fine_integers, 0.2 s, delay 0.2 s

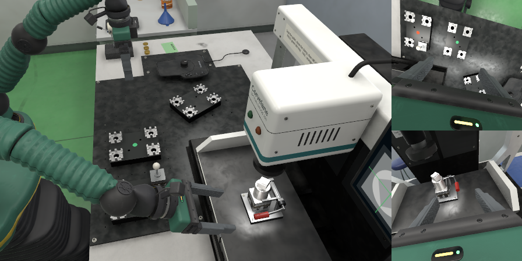R 722 -376 1122, 87 0 -50, 0 -100 0, 88. L 540 132 1231, 0 0 -100, 0 100 0, 110. Base. Camera 573 -730 1775, 16 69 -71, 98 -21 1
72219,-37621,112243,-27176,-12,-15671,8800,54020,13178,123095,1,-31389,-13,11000,0,0,0

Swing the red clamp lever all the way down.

72041,-37604,112272,-27178,-6,-15653,8800,54092,13170,123086,1,-31393,0,11000,-3,3,0
